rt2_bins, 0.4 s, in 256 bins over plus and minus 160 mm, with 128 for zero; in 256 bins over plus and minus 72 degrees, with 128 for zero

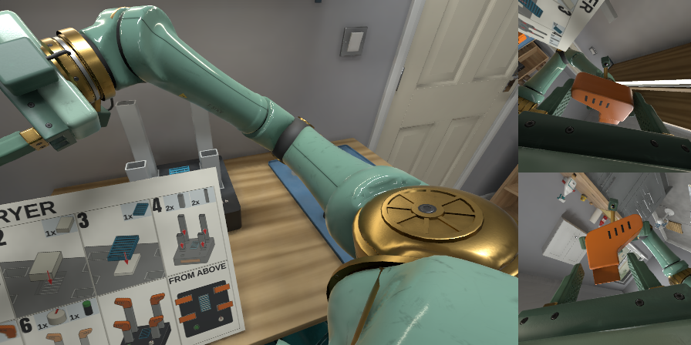R 463 -67 405, 18 97 -18, -66 -2 -75, 68. L 478 -34 361, 0 -100 4, 65 3 76, 87. Base. Head -58 36. Camera 146 -74 489, 42 -69 -59, -85 -52 0

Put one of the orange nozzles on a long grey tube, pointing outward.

0 123 101 133 128 128 128 98 128 128 128 128 128 128 76 128 128 128 128 128
